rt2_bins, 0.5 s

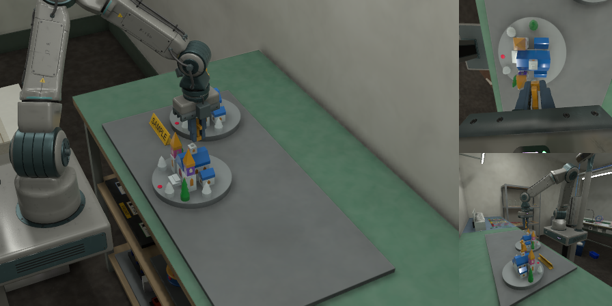R 465 25 1009, 0 0 -100, 99 11 0, 14. Base. Camera -89 -1307 2052, 35 71 -61, 90 -44 0

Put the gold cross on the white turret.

0 124 146 114 128 128 110 255 128 128 128
